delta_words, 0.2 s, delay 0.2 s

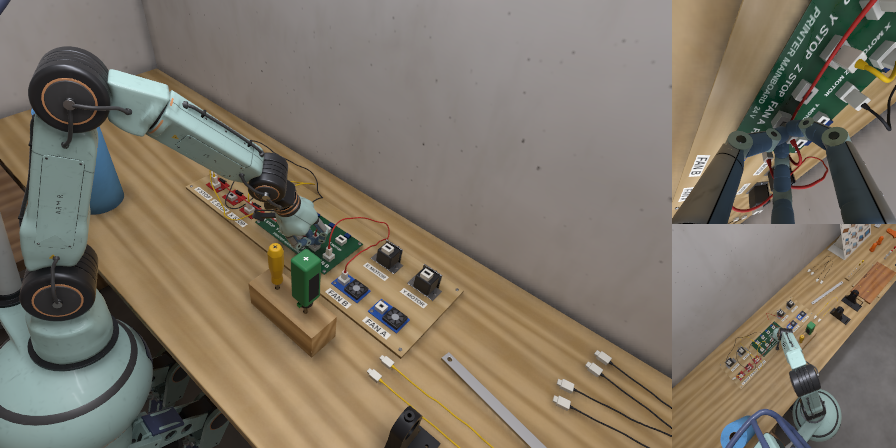R -25 768 757, 34 91 24, 58 -40 71, 1, tips 0 -2 143, 12 4 145, -11 3 145. Base. Camera 1679, 3 69 73, 100 -4 0

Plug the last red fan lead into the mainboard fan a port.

R left 1 down 5 tipaway 3 tipright 2 open 4t500510493i480490488m521491486 B500500500
